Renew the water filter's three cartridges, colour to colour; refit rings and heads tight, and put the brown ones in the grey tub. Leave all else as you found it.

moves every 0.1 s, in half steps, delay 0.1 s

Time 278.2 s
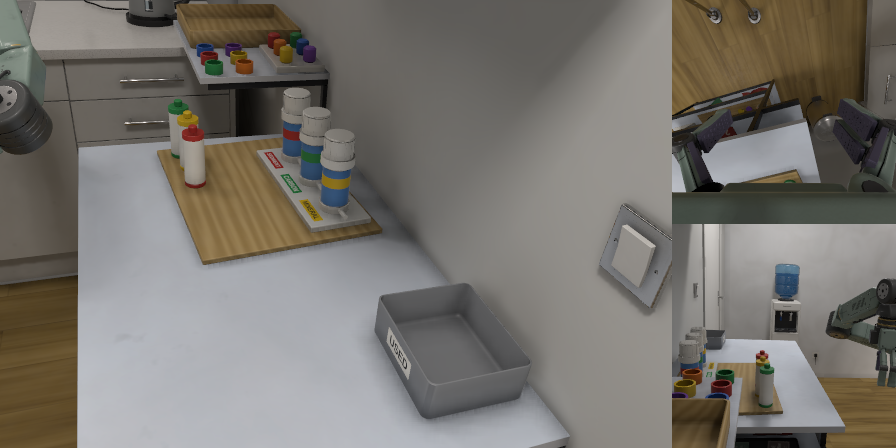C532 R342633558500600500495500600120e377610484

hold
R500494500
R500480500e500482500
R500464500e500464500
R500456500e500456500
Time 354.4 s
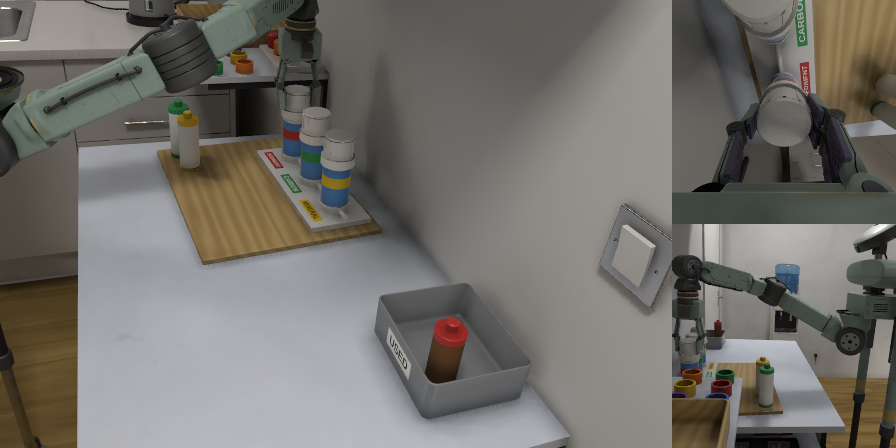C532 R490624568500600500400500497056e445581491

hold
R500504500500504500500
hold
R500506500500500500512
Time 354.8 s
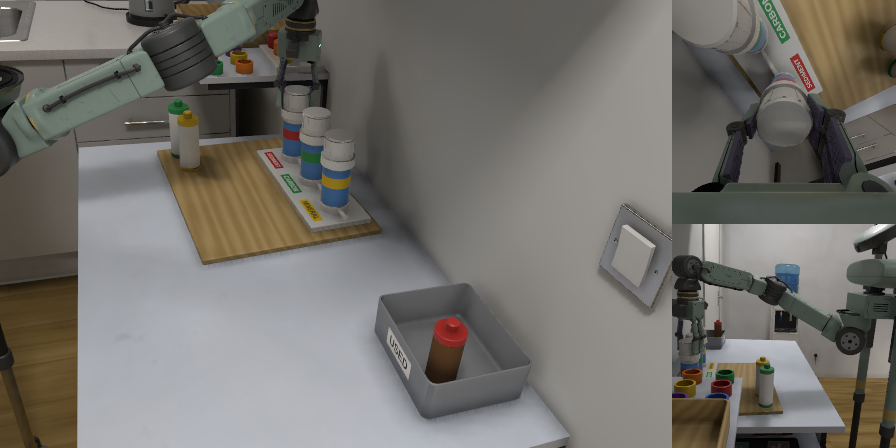C532 R490624568500600500401500515056e445580491

hold
hold
hold
R500498500500494500500
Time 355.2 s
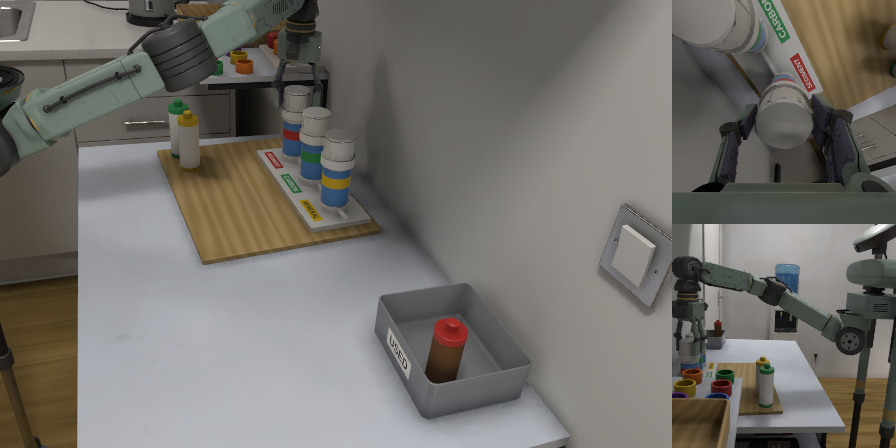C532 R490625568500600500401500515068e446581491

R500498500500456500500
R500500500500414500500
R500500500500396500500
R500500500500394500500
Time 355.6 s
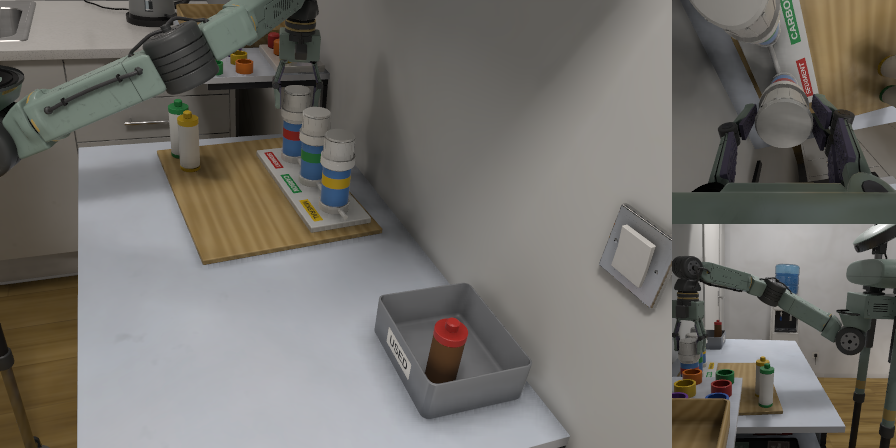C532 R490624568500600500407500462068e447583491

R498500501500394500500
R500500500500390500500
R500498500500392500500
R500500500500394500500
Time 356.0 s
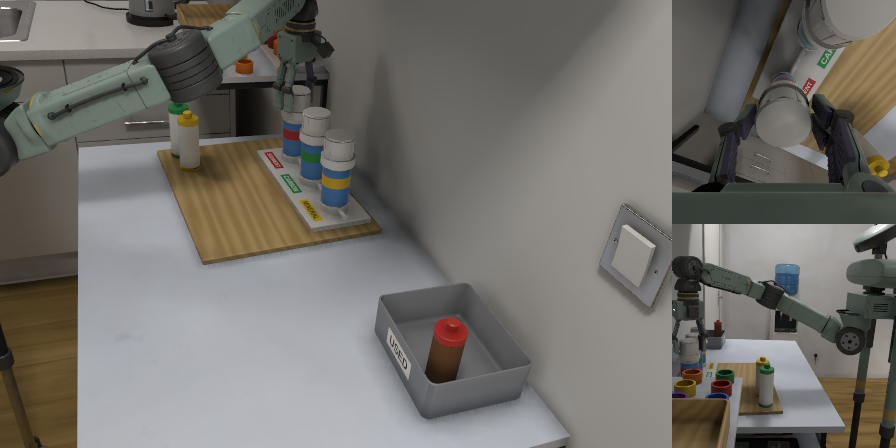C532 R490624568500600500454500411068e448586491

R500500500500392500500
R501500502500392500500
R500500500500392500500
R500500500500394500500
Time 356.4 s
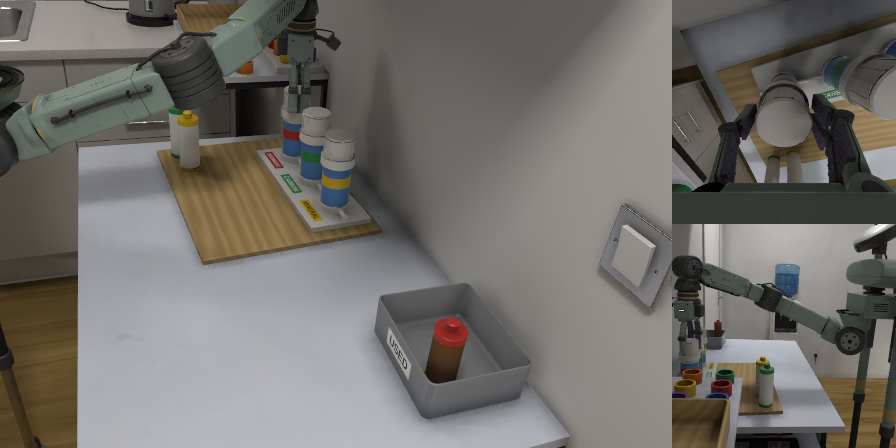C532 R490624568500600500533500405068e449589491

R500498500500392500500
R500500500500390500500
R500500500500390500500
R500500500500392500500
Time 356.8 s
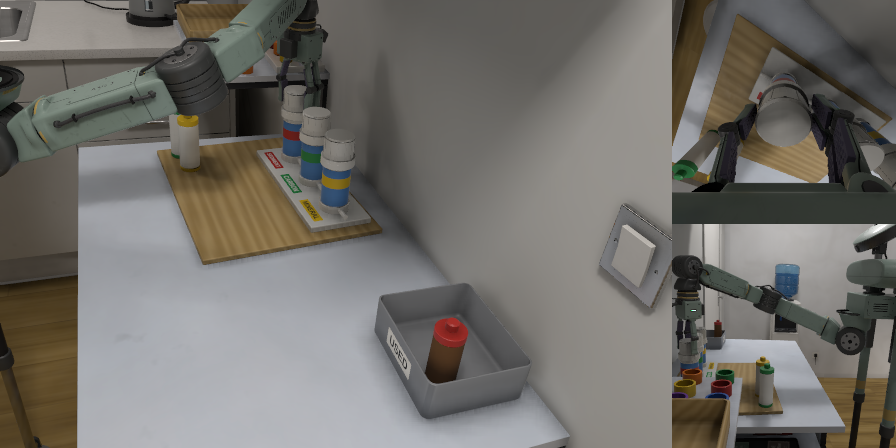C532 R490624568500600500591500458068e450591492

R500500500500392500500
R500500500500392500500
R500500500500394500500
R500500500500392500500e497492499
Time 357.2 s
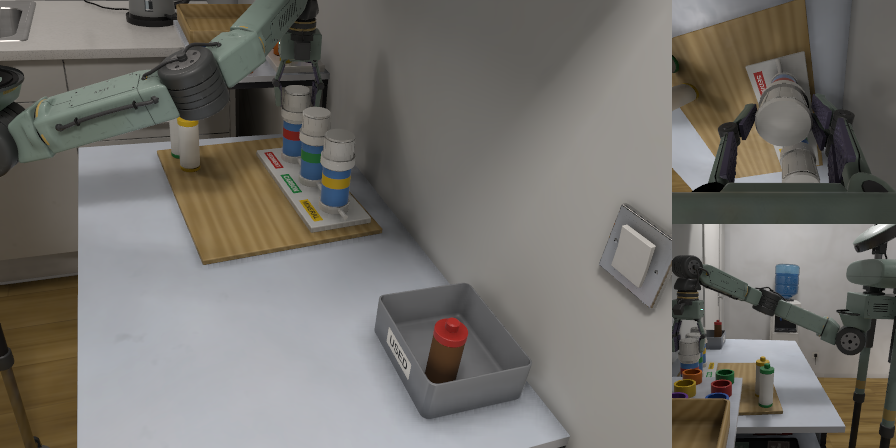C532 R490624568500600500593500538068e451593492

R498500501500394500500
R500498500500402500500
R500500500500438500500
R500500500500476500500
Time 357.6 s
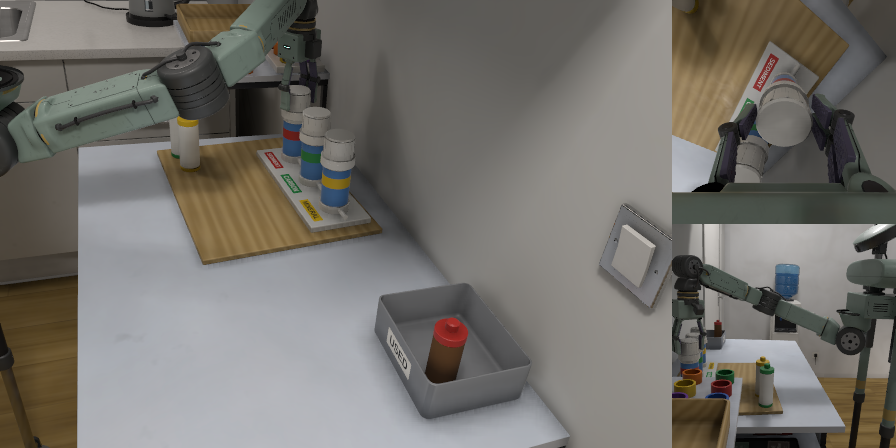C532 R490624568500600500540500592068e451592492

hold
hold
R500500500500500500480
hold
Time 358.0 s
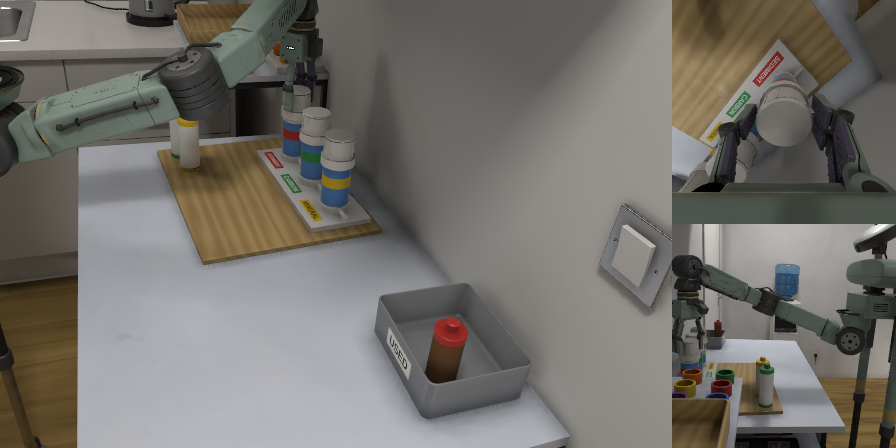C532 R490624568500600500538500592067e451592492

hold
hold
hold
hold
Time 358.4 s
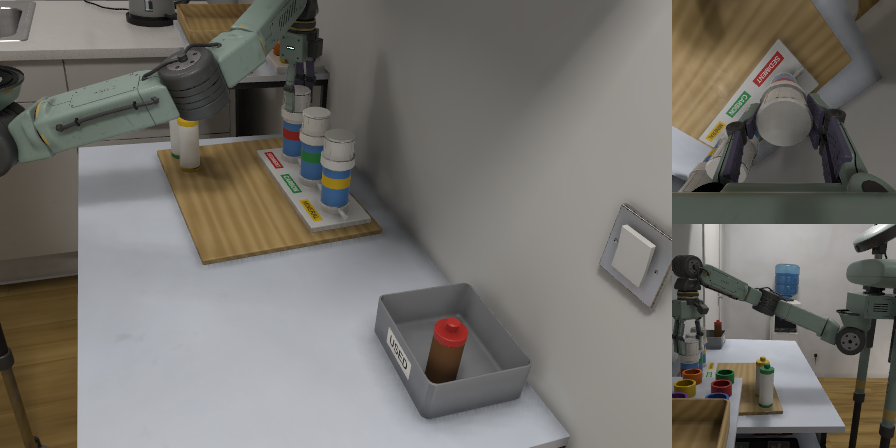C532 R490624568500600500538500592056e451592492

R500500500500508500500
R501500502500546500500
R501500502500586500500
R501502502500604500500
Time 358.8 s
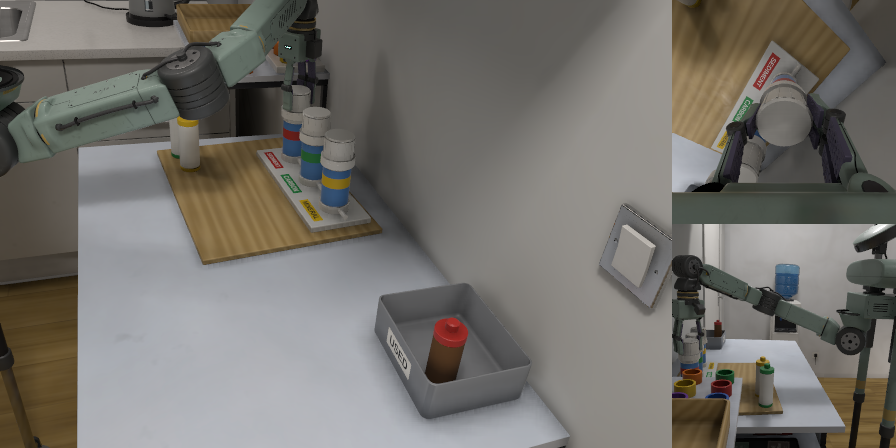C532 R490624568500600500567500574056e450592492

R500502500500606500500
R500502500500610500500
R500502500500608500500
R500502500500610500500
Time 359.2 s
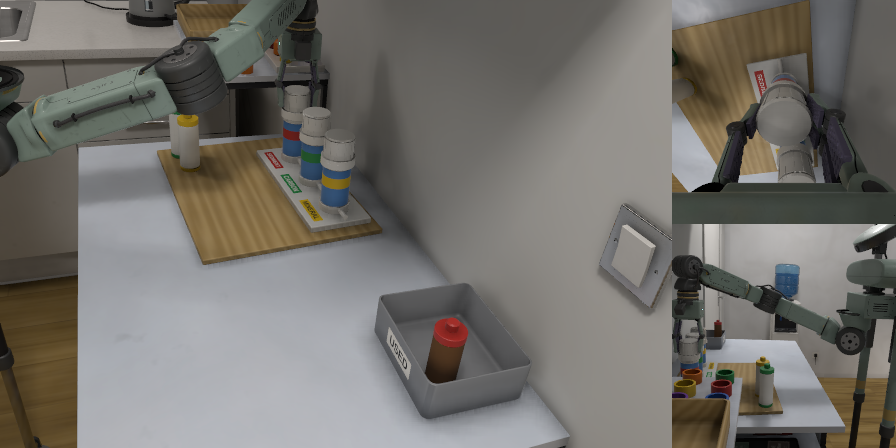C532 R490624568500600500600500503056e449589491

R500502500500608500500
R500502500500606500500
R500502500500608500500
R500502500500608500500
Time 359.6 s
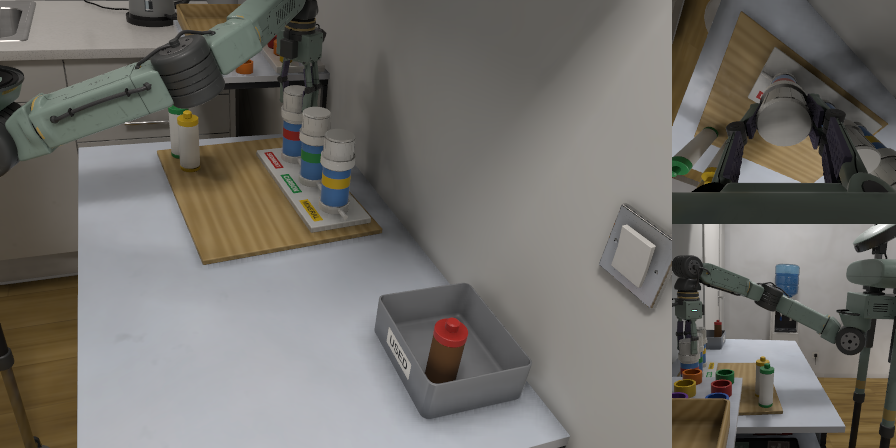C532 R490624568500600500571500430056e448586491

R500502500500608500500
R500502500500606500500
R500502500500606500500
R500502500500610500500
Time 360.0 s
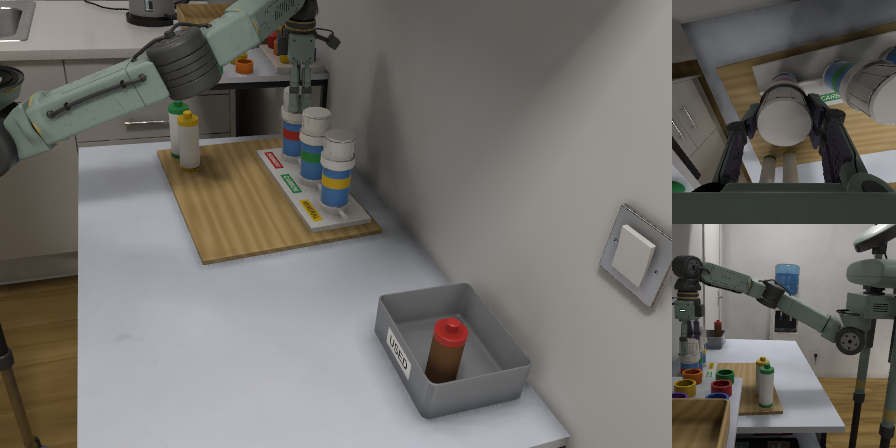C532 R490624568500600500498500400056e447583491

R500502500500608500500
R500502500500608500500e498496501
R500502500500608500500e502504499
R500502500500606500500
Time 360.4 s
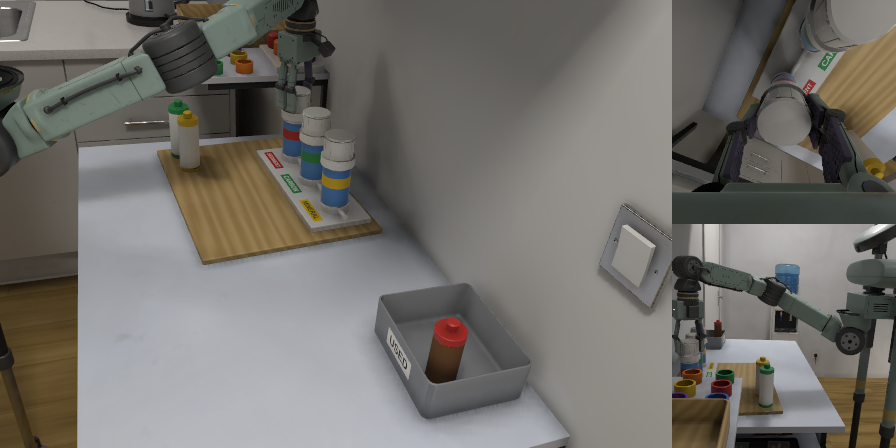C532 R490624568500600500426500433056e446581491

R500502500500608500500
R500502500500608500500
R500502500500602500500
R500500500500564500500
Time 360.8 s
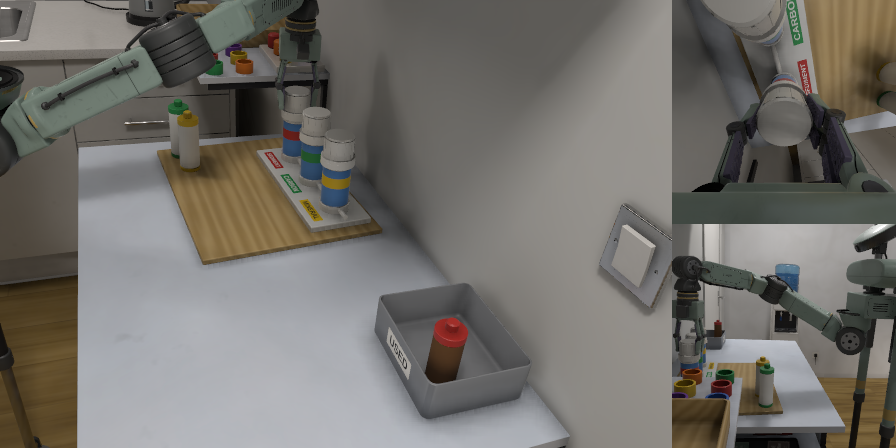C532 R490624568500600500400500506056e444578491

R500500500500522500500
hold
hold
R500500500500500500512
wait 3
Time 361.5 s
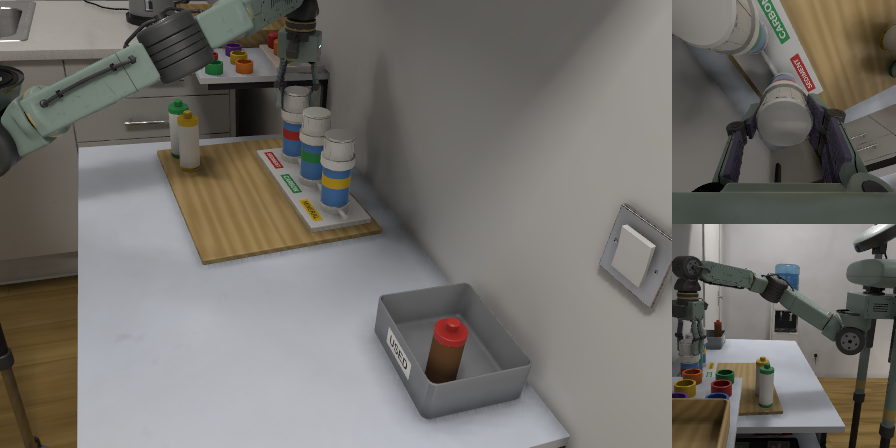C532 R490624568500600500401500515056e444578491

hold
hold
hold
hold
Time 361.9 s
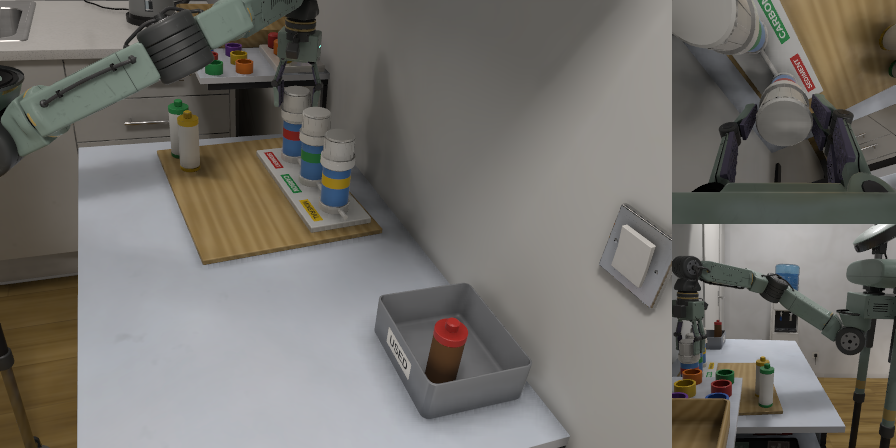C532 R490624568500600500401500515068e444578491

R500500500500492500500
R500500500500454500500
R500500500500414500500
R500502500500396500500
